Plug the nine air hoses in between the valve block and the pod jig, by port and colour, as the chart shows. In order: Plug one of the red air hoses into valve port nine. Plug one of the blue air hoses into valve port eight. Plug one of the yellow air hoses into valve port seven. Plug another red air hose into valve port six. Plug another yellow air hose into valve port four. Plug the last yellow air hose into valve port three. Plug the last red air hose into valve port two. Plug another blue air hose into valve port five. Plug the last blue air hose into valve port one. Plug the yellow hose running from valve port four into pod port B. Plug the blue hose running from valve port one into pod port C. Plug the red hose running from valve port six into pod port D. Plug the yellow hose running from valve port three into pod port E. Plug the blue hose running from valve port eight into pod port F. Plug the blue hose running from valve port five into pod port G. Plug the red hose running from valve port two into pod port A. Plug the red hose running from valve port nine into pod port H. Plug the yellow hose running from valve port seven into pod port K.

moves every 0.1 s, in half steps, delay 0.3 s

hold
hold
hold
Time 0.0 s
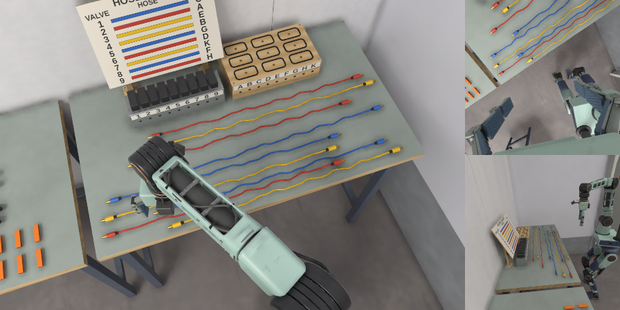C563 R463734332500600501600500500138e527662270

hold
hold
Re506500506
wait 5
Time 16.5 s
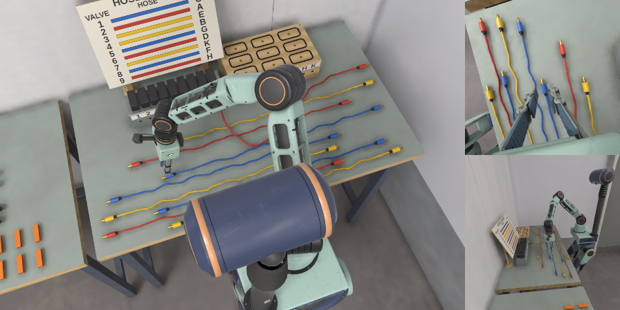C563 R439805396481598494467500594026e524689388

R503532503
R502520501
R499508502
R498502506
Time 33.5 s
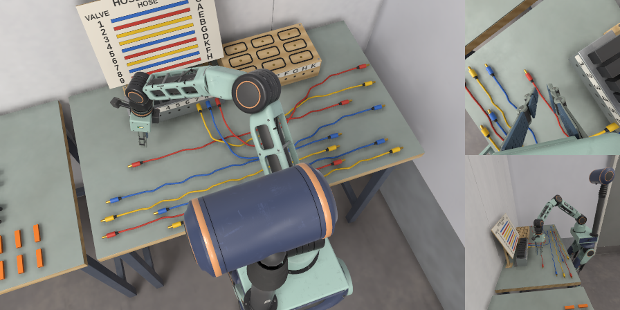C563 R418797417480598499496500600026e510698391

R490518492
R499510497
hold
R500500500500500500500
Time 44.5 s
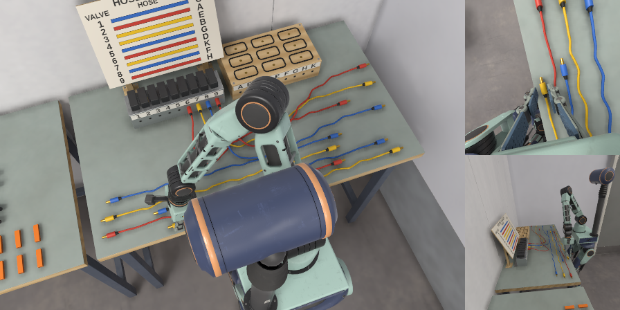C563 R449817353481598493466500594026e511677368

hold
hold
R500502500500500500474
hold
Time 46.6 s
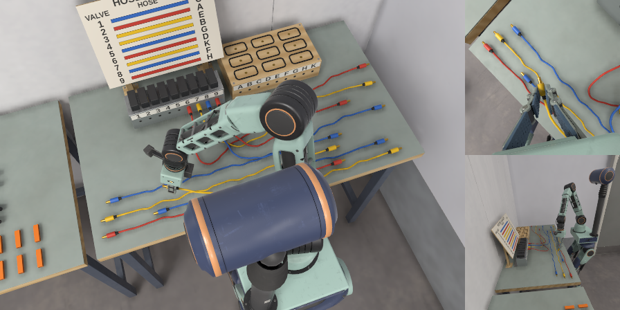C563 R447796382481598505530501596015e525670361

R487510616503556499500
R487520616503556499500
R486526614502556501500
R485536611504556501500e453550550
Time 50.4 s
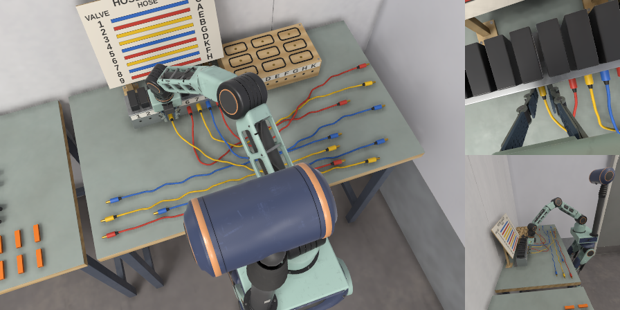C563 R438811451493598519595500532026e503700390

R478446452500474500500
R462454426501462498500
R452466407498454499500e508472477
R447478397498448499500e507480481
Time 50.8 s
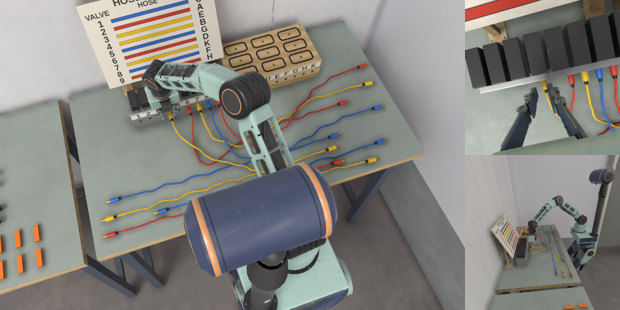C563 R436803447492598519593501538026e504696387

R449486398500448500500
R447490395500448500500
R449492398498448499500
R447498395498448499500
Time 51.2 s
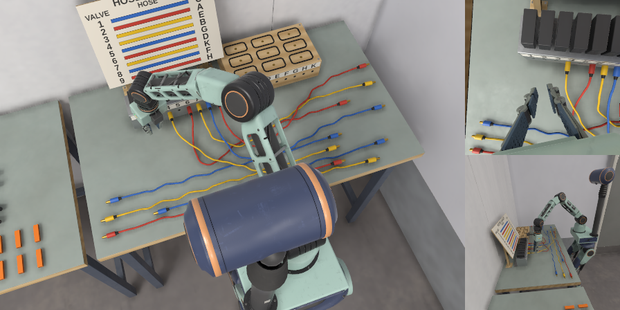C563 R426796427487598515574500568026e506689382

R449502398498450499500
R445504394497448501500
R447506395497448501500
R449508398499448502500e470520502
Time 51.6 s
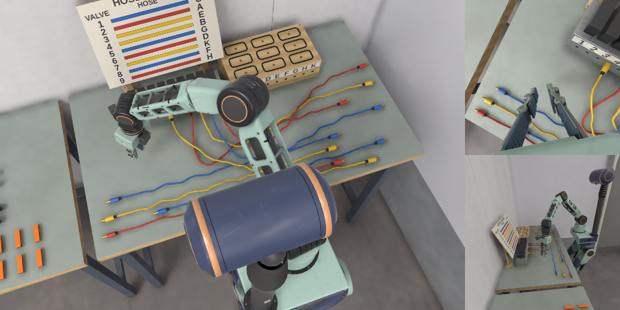C563 R415795404482598509543499590026e503687378

R449512398500448500500e463526504
R449518396498448499500
R450522400497450501500
R458528418499462502500
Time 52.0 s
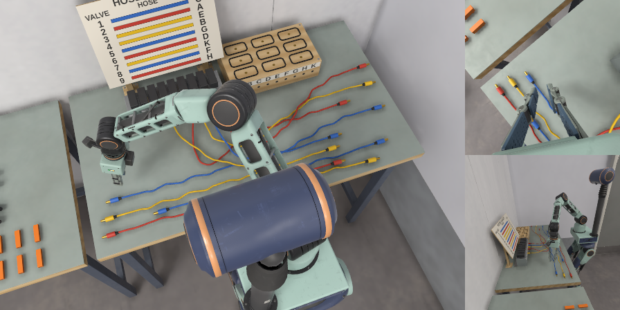C563 R402797379481598500499499600026e495691377

R470530441499476502500
R482526466499486502500
R493518485
R499508497
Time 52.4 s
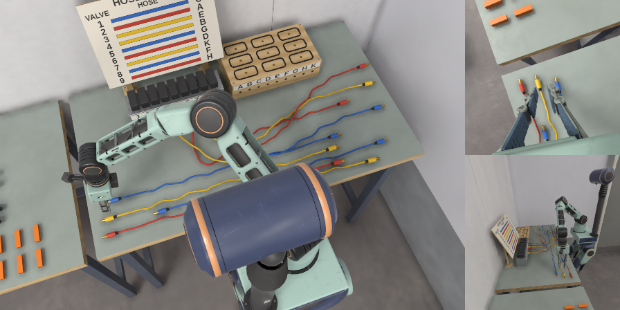C563 R393802362481598495473500596026e487697376

hold
hold
hold
R504520501
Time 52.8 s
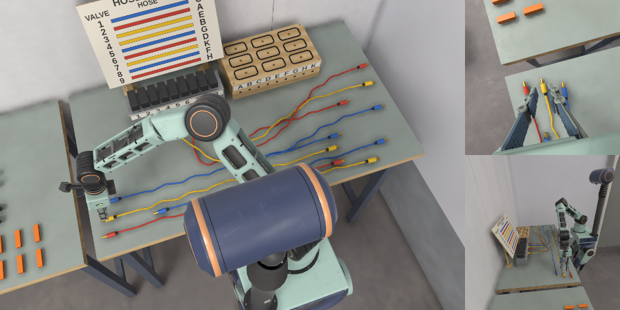C563 R392805359481598494468500595026e483699376

R508540503
R508554503
R508552503
R506542500
R504530501
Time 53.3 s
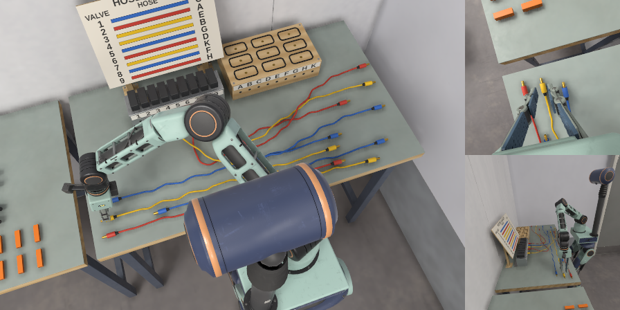C563 R393809359481598494468500595026e483701376

R500516500
R500508500
hold
R500502500
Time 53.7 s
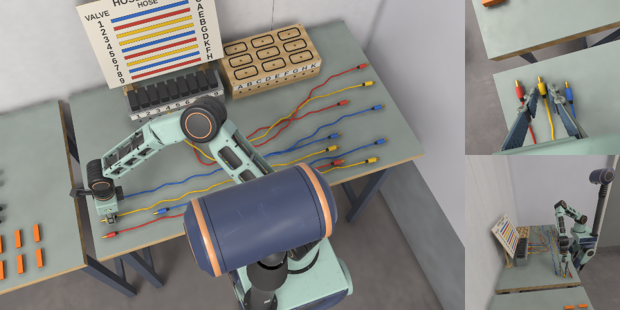C563 R394819359481598493468500595026e481704377

hold
hold
R500502500501500498474
hold
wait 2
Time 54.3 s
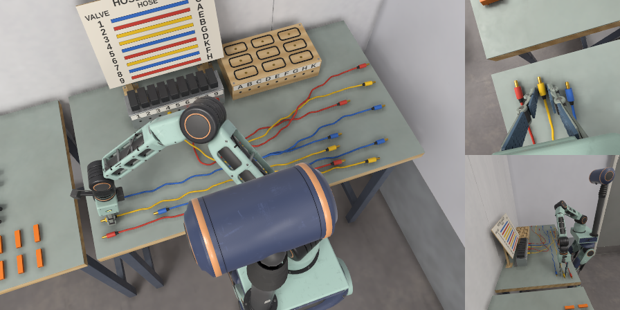C563 R394820359481598494468500595026e480705377

hold
hold
hold
hold
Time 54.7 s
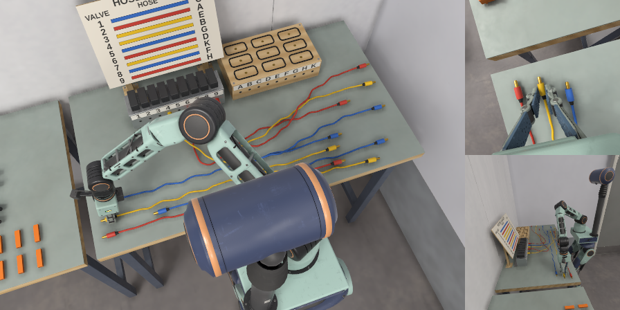C563 R394820359482598494468500595015e480705377

R499476502500504500500
R501448504500512500500e520474496
R504416512500526500500
R511400525500540500500
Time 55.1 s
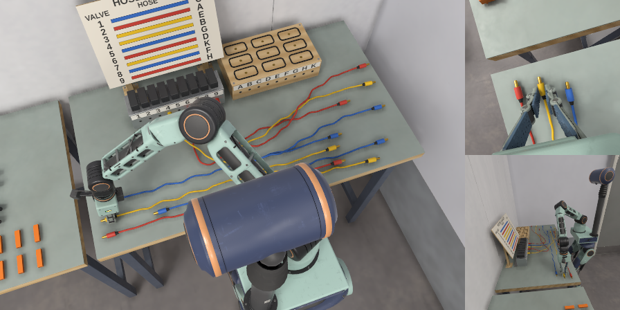C563 R394819359482598494469500595015e480705377

R521400543500548500500
R534410560500550500500
R545430579498550499500
R550448587499548497500
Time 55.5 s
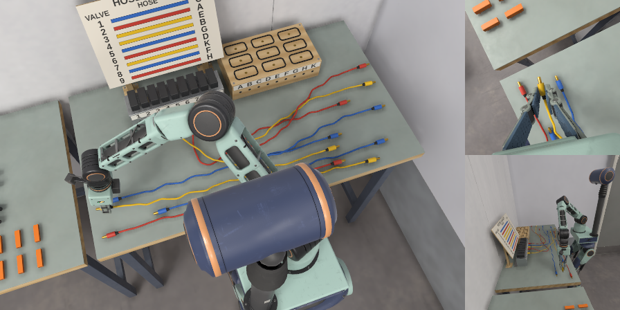C563 R395801363480598499491500600015e486695374

R552466594501548498500
R555480599501550498500
R556496602501550498500e531492509
R556508602501548498500
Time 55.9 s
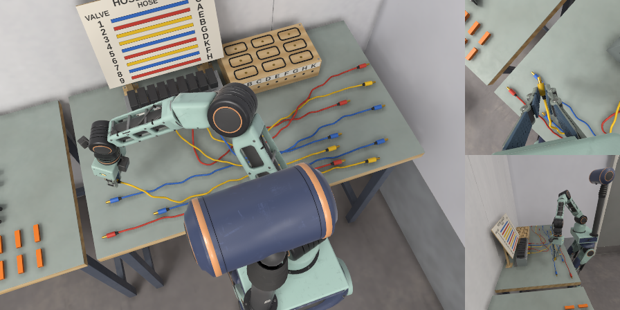C563 R405787381481598505528500596015e498684370

R552520600500548500500
R550528600502550501500
R548538599503548499500
R545548596501548498500
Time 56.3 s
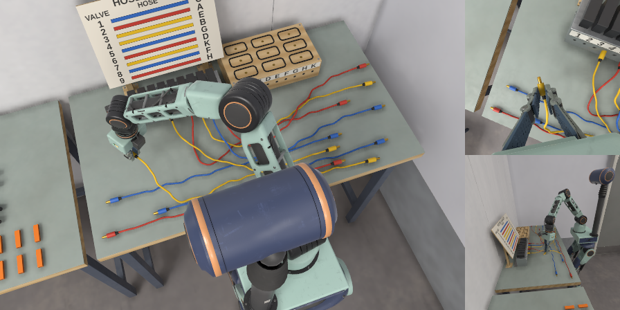C563 R418786403484598512561500579015e505682371

R536558593500548500500
R529566586502546501500
R518564570503534499500
R508556549503518499500
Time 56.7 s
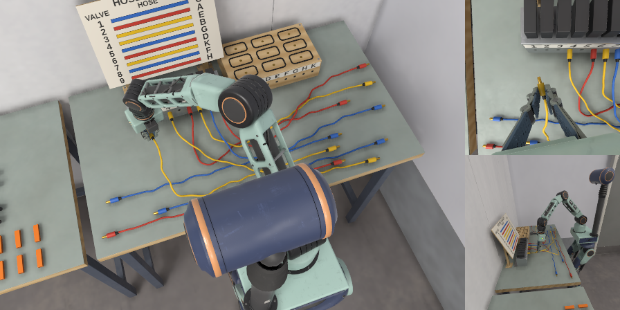C563 R428795424490598516586501551015e505685376

R500542532502508501500
R496526518
R499514508
R499506504
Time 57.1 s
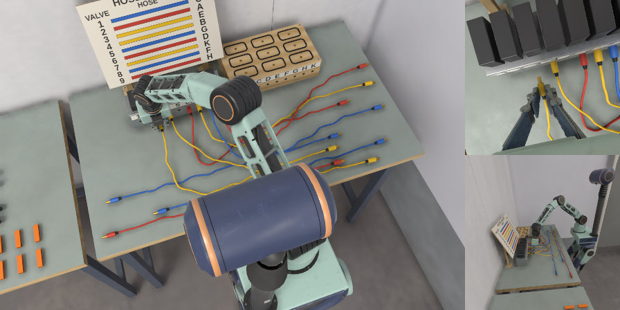C563 R431808438494598518595500532015e499695383

hold
hold
hold
R501502509
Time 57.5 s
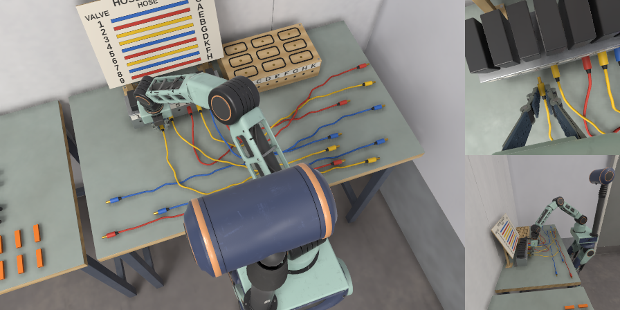C563 R431811440494598519595500531015e498697385

R504502520
R500502523
R495498521
R492500523e499518515
R492500525
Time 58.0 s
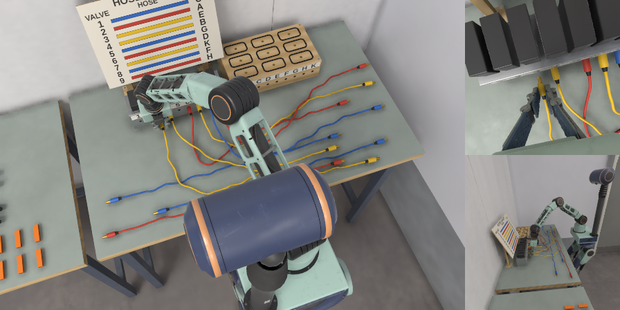C563 R431812442494598518595500531015e498699386

R490500530
R489500532
R490500528
R492502523
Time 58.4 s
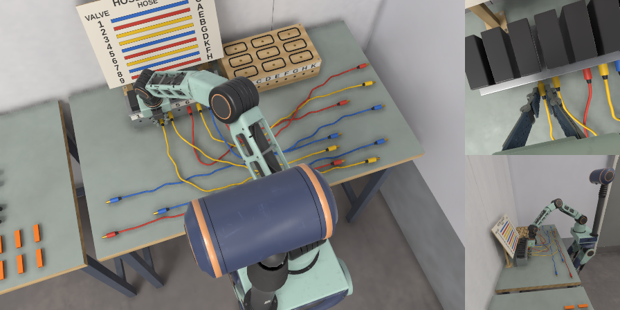C563 R430811446494598518595500531015e498702389

R496500505
R500500494
R503500492
R503500492
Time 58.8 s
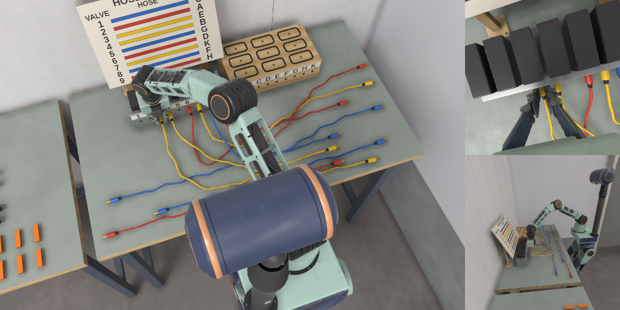C563 R430811448495598517595500531015e497705390

hold
hold
R501498496501500498511
R501498498
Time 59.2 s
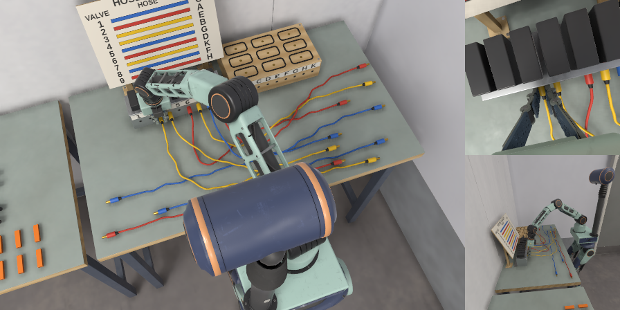C563 R430812448493598519595501531015e498702389

R500498500
R499496502
R501480498
R499460491500498500500
R491448471498486499500
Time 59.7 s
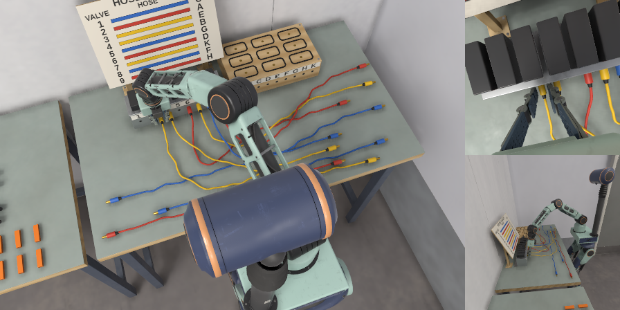C563 R430811447494598519595500531026e497702389

R480446447498474499500
R471454418500462500500
R464466395500452500500
R461478387500450500500e513468475
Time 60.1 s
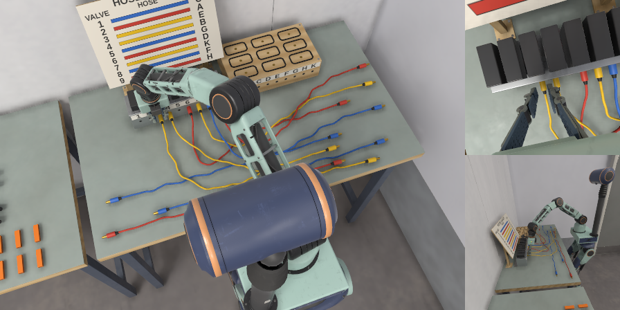C563 R429804445493598519594500535026e499698387

R459486384498448499500e509476480
R461492385498448499500
R459494384497448501500
R459498384497448501500
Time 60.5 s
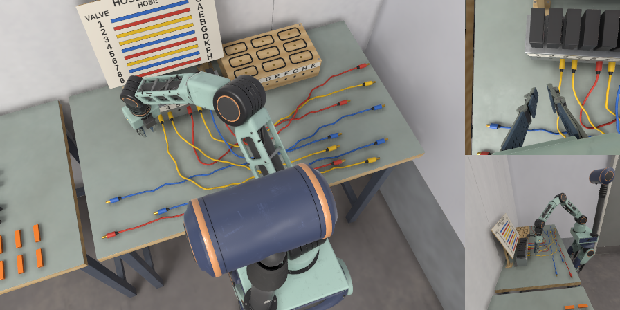C563 R421796424487598516577499564026e502689380

R461500385498448499500
R461502385498450499500
R461506385498450499500
R459510384500448500500e472516497
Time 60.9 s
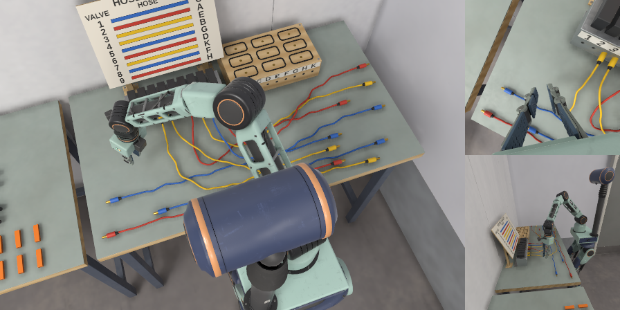C563 R413795399482598510546500589026e501686375

R460512383499448502500
R461518385497448501500
R464522390498450499500
R468528409498462499500
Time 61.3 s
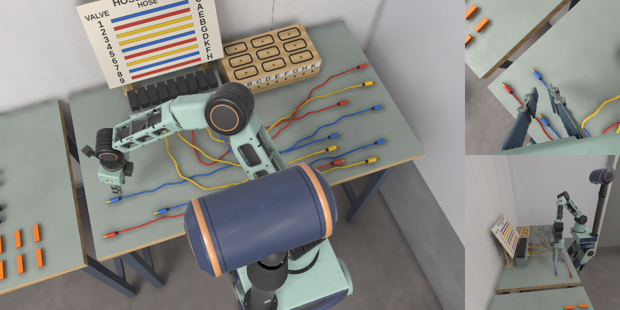C563 R403797370480598502504499600026e494688372

R477528433499476502500
R488526462499488502500
R495520484
hold
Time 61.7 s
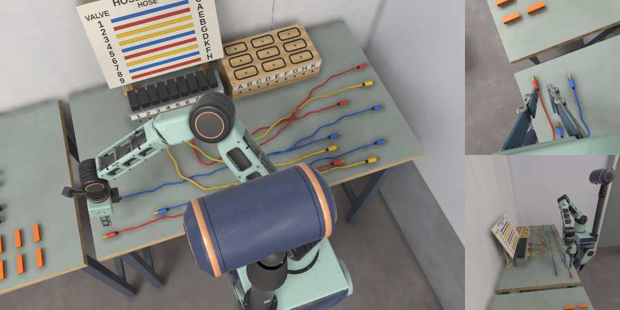C563 R396801350482598495474500597026e486693371

R500502500
hold
hold
R506520502
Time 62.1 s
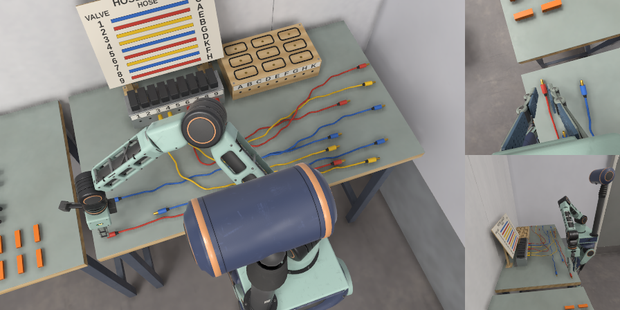C563 R394805345481598494469500595026e482695370

R511540504
R512554502
R508552503
R506542502
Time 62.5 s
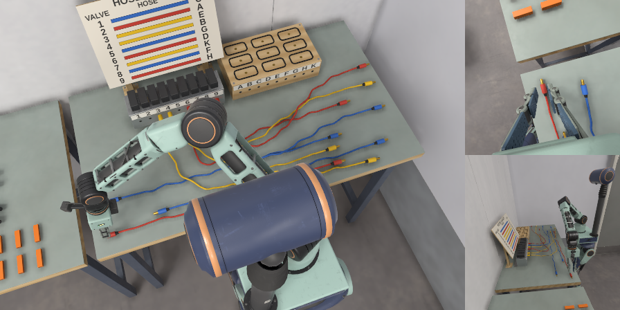C563 R395808345481598494469500595026e482696370

R502530501500498500500
R500516500
R500508500
hold
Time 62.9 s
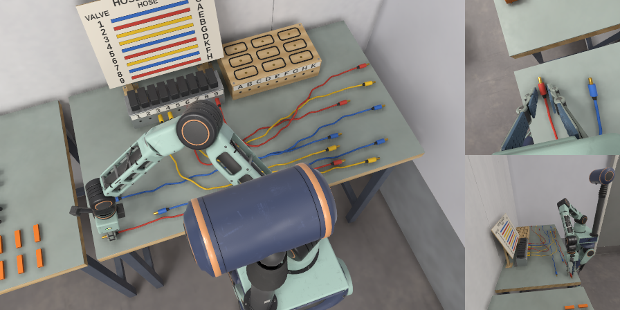C563 R397818346481598494469500595026e479699371

hold
R500502500500500500474
Re500506506
hold
hold
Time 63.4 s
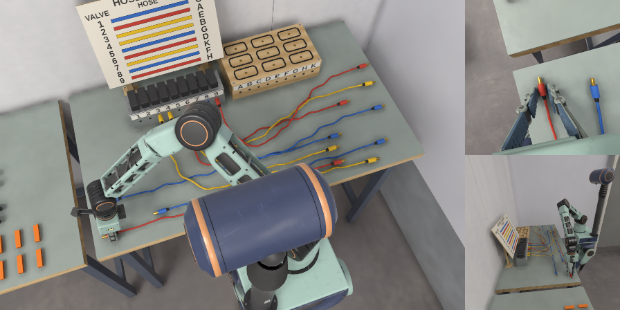C563 R397820346481598494468500595026e478700371

R500502500
hold
hold
hold
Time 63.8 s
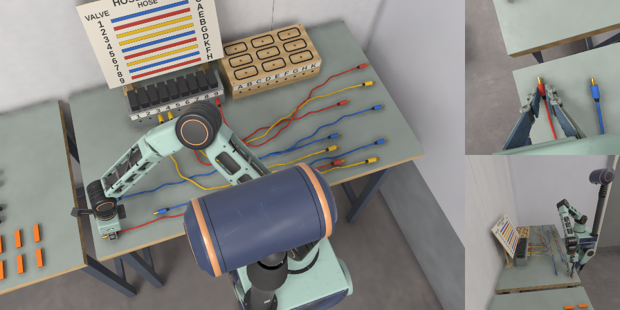C563 R397820346481598494468500595015e478701372

R501476503500506500500
R502448507500512500500
R508418520500526500500
R513402536499542502500
R520406558499548502500
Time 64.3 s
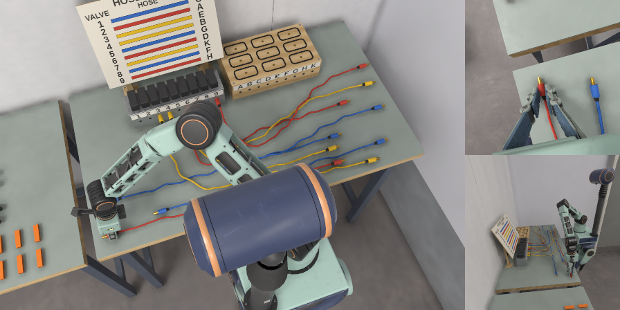C563 R397818346481598494470500595015e479700371

R528418577500548500500
R534438592500548500500
R536456599500548500500e546472501
R537472608501550503500e539482505
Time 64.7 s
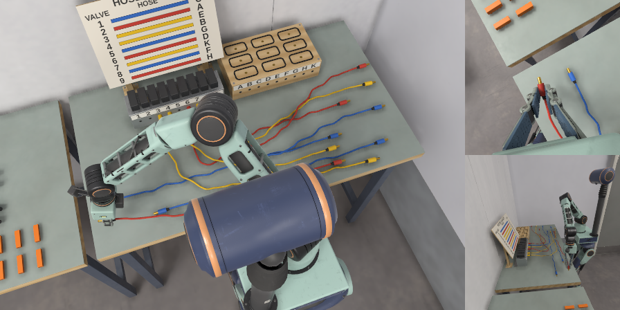C563 R400799353478598500497500600015e490687367

R537484612501550503500
R536498612502548501500
R534508611502548501500
R533518613502550501500
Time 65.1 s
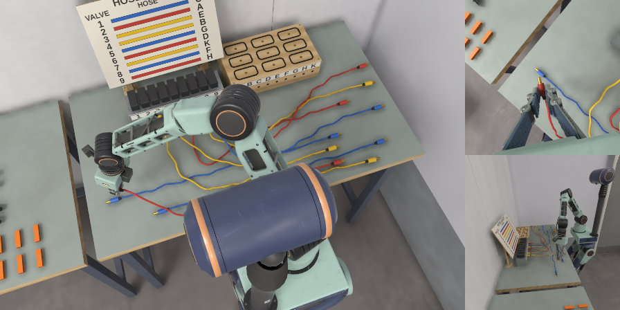C563 R407788375478597507533500594015e500680367

R534524611504550501500
R531532608504548501500
R527540605504548501500
R524554603504548501500
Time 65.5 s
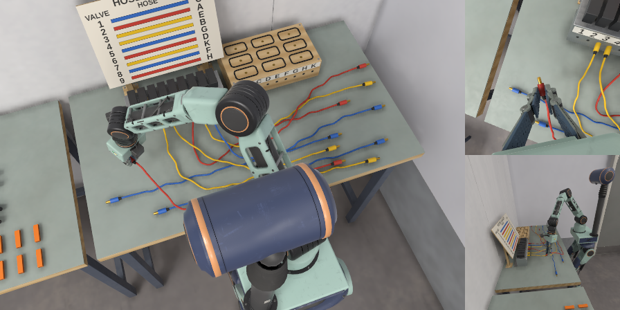C563 R415789399482597515565501576015e503681369

R518560595504546499500
R509560577504532499500e471550536
R502554556502518501500e478544533
R500542536e484532522
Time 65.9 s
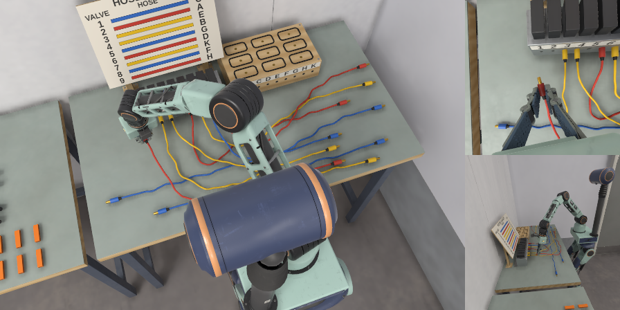C563 R421798423488597522588501547015e499687375

R496528518e490520511
R497514509502500501500e496510505
R499506504
hold
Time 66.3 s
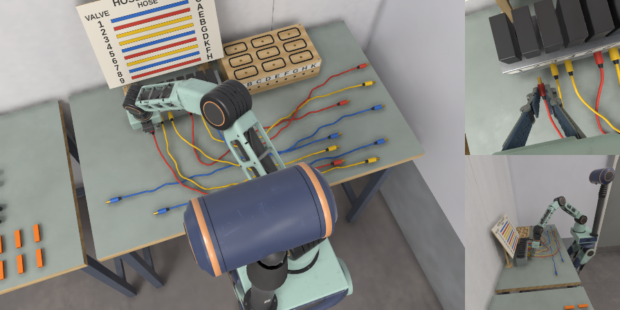C563 R423810436492597524595500532015e493697382

hold
R501500511491500497500
R500500523481500493500
R500502525482500496500
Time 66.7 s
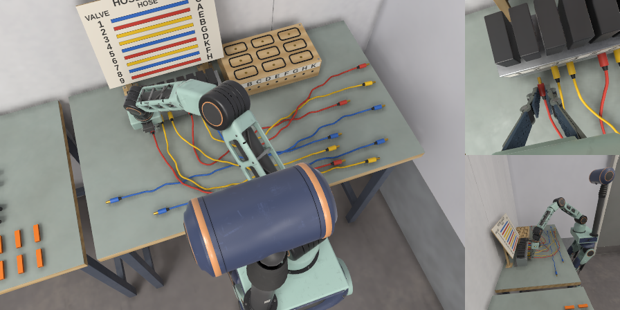C563 R422812437492596525595500532015e493698382

R498500518
R495498513
R492498516
hold
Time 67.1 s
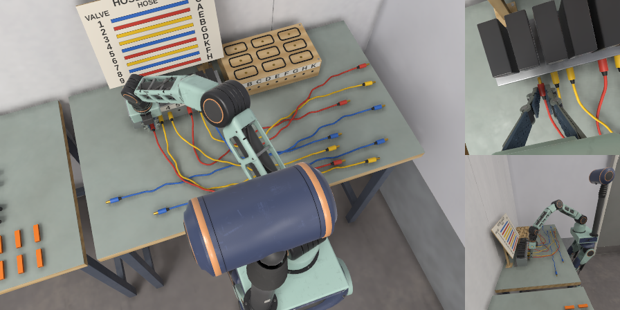C563 R422812441495599516595500531015e493704388

R494500517
hold
hold
R498500506
